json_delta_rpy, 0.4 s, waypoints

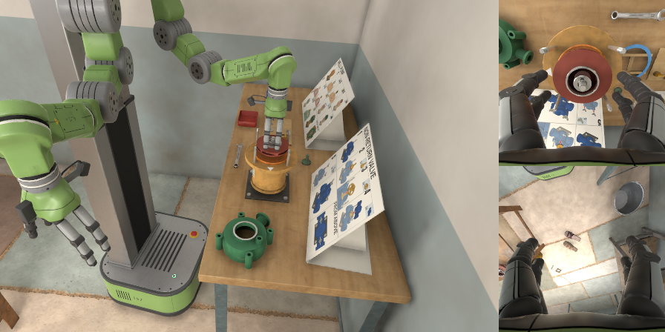R 204 -590 304, 0 0 -100, 99 -17 0, 126, tips 18 -74 147, 18 74 147, -18 74 147, -18 -74 147. L 509 11 226, 0 -1 -100, -12 99 -1, 104, tips 19 60 146, 18 -59 146, -18 -59 146, -18 60 147. Base. Camera 619 -922 836, -15 77 -62, 97 23 5

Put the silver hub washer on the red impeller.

{"right": {"position": {"x": -0.2, "y": -0.6, "z": -0.6}, "rotation": {"roll": 0.1, "pitch": -0.5, "yaw": 0.0}, "index": {"index_x": 0.0, "index_y": -0.1, "index_z": 0.0}, "middle": {"middle_x": 0.0, "middle_y": -0.1, "middle_z": 0.0}, "ring": {"ring_x": 0.0, "ring_y": 0.1, "ring_z": 0.0}}, "left": {"position": {"x": -13.8, "y": 58.4, "z": 30.0}, "rotation": {"roll": 0.4, "pitch": -0.3, "yaw": -15.9}, "grip": 0.57, "thumb": {"thumb_x": 0.0, "thumb_y": -12.3, "thumb_z": 0.4}, "index": {"index_x": 0.0, "index_y": 21.5, "index_z": -7.6}, "middle": {"middle_x": 0.0, "middle_y": 21.5, "middle_z": -7.5}, "ring": {"ring_x": 0.0, "ring_y": -20.4, "ring_z": -5.6}}, "base": {"forward": 0.1, "left": 0.0, "turn_left": 0.0}}
